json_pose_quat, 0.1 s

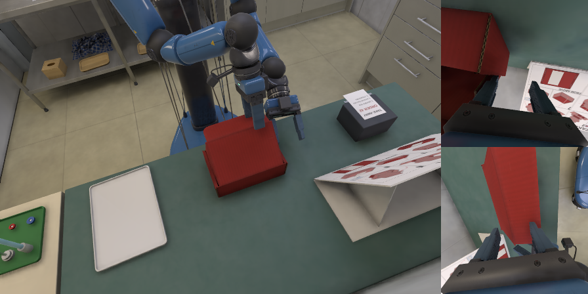R 532 61 994, 36 0 -93, -93 1 -36, 62. L 575 156 906, 90 -16 -41, 16 99 -2, 66. Base. Camera 931 -118 1514, -55 10 -83, 32 94 -10
{"right": {"position": [0.532, 0.061, 0.994], "rotation": [0.132, -0.690, 0.700, -0.130], "gripper": 0.062}, "left": {"position": [0.575, 0.156, 0.906], "rotation": [0.541, 0.064, 0.837, -0.054], "gripper": 0.066}, "base": [0.000, 0.000, 0.000]}

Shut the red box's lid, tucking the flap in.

{"right": {"position": [0.532, 0.062, 0.974], "rotation": [0.123, -0.691, 0.701, -0.126], "gripper": 0.051}, "left": {"position": [0.574, 0.156, 0.895], "rotation": [0.529, 0.071, 0.845, -0.045]}}
